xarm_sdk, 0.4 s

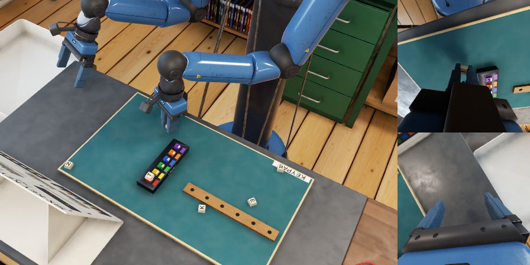R 434 -406 95, 43 -18 -89, -34 -94 3, 94. L 405 -78 46, 2 -2 -100, 41 91 -1, 17. Base. Camera 1120 386 1015, -58 -30 -76, -52 85 6
right.set_servo_cartesian([434.4, -406.5, 95.3, 178.3, -27.6, -19.2])
right.set_gripper_position(850)
left.set_servo_cartesian([405.3, -78.1, 46.2, -179.6, 1.4, 156.1])
left.set_gripper_position(157)
base.move(0.0, 0.0, 0.0)

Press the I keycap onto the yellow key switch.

right.set_servo_cartesian([434.1, -406.3, 95.5, 178.3, -27.6, -19.2])
left.set_servo_cartesian([417.6, -69.7, 96.8, -168.1, 14.8, 179.1])
left.set_gripper_position(3)
base.move(0.0, -0.1, 0.0)
